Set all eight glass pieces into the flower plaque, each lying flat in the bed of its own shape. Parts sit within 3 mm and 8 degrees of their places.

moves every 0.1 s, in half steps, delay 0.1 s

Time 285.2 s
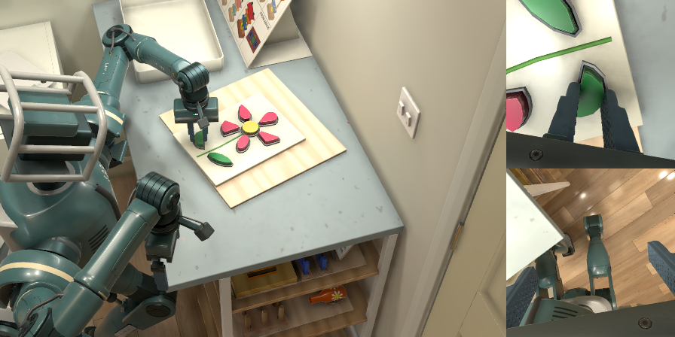C550 R462806443500600501488501401110e421771383 L467860574500600500400500495022e415821626

L500504500500498500511
hold
L500502500500500500500
L500500500
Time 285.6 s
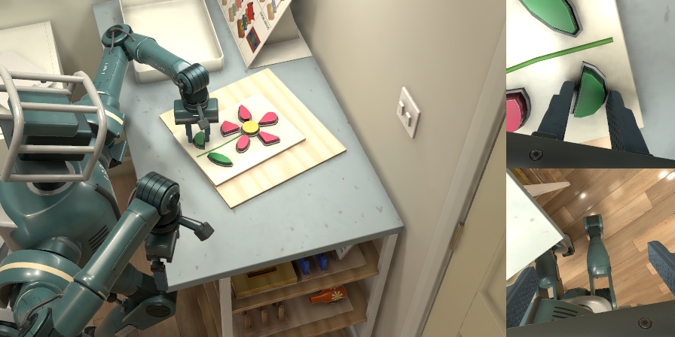C550 R462806443500600501488501401110e421771383 L467861574500600500400500494033e415821626

hold
hold
L500484500
L500466500500498500500
L504452506500490500500
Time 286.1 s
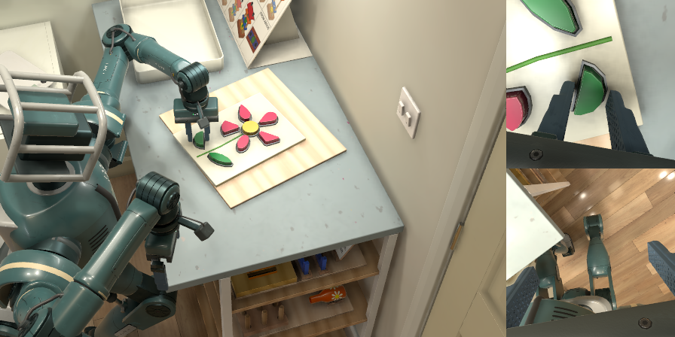C550 R462806443500600501488501401110e421771383 L467858574500600500400500494033e415821626

L506448512500484500500
L505464509500488500500
hold
L500498500
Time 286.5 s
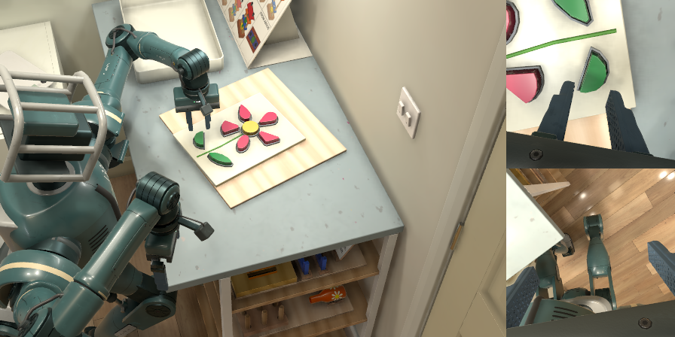C550 R462806443500600501488501401110e421771383 L468850576500600500401500486033e418821625

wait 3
Le500498500
Le500498500
Le500498500
Le500500500
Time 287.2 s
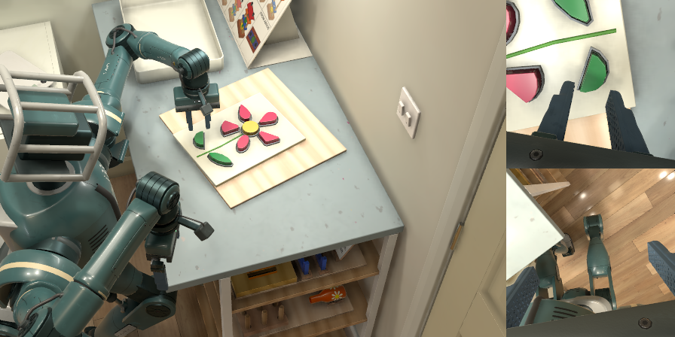C550 R462806443500600501488501401110e421771383 L468850576500600500401500487033e418821625

L500500500500498500500e500500500
Le500500500
Le500498500
Le500498500
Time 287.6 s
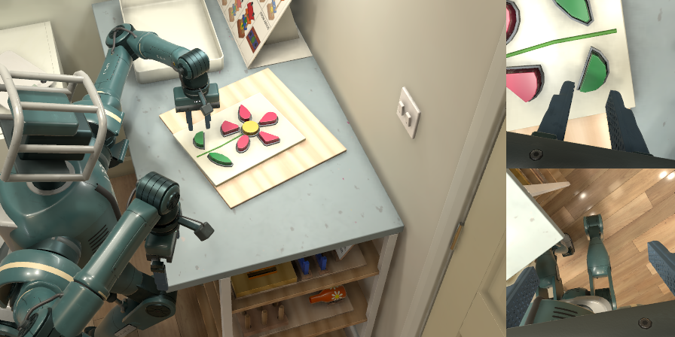C550 R462806443500600501488501401110e421771383 L468850576500600500401500486033e418821625

Le500500500
L500502500e500500500
Le464422496
Re502504501 Le433342479
Le428320466
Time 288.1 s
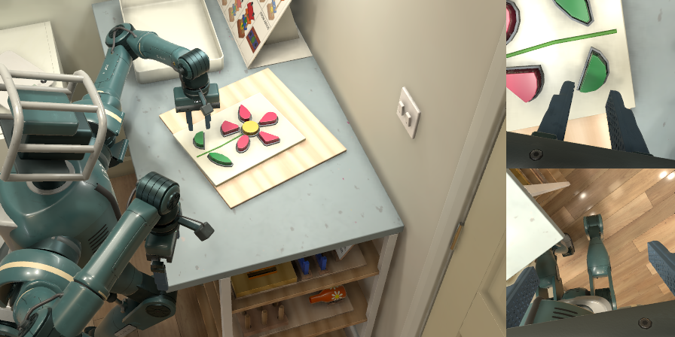C550 R462806443500600501488501401110e421770383 L468849576500600500401500485033e417819625

Le443308453
L513474491509504500540e462288440
L523448498509486500540e481310433
L532426513508464502540
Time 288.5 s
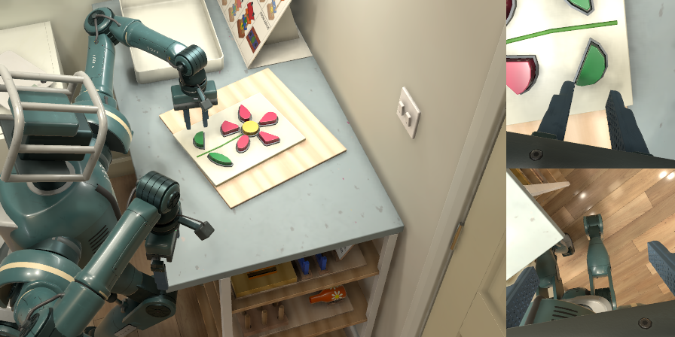C550 R462806443500600501488501401110e421771383 L466851578500600497402499480037e405802623

L528418525502450501540
L518428533498452499540
L510446525500466500540
L507466512500480500537
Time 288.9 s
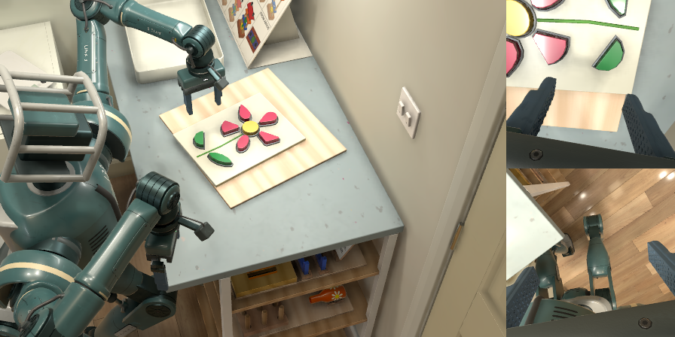C550 R462806443500600501488501401110e421772383 L472834583500600500413500451077e403780612

L502486505500490500500
L501496503
hold
L500500500
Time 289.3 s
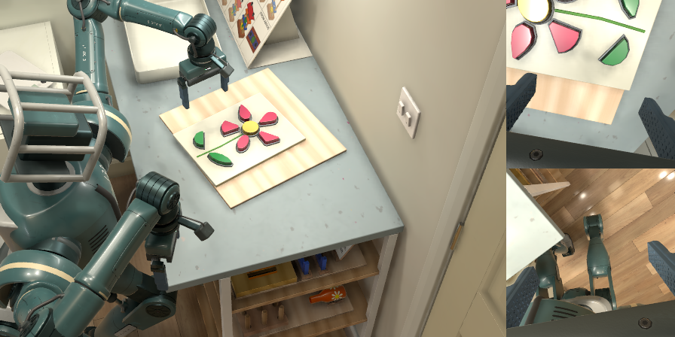C550 R462806443500600501488501401110e421772383 L472831584500600500416500445109e402779611

hold
hold
hold
hold
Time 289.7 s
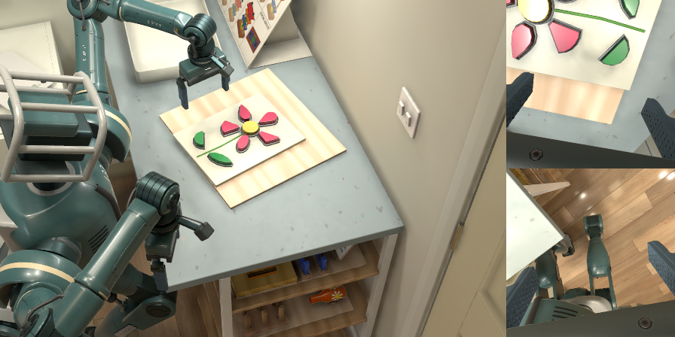C550 R462806443500600501488501401110e421772383 L472831584500600501416500445110e402779611

hold
hold
hold
hold
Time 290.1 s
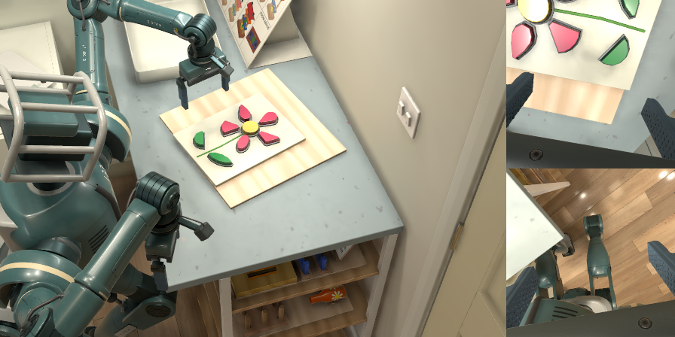C550 R462806443500600501488501401110e421772383 L472831584500600501416500445110e402779611

done
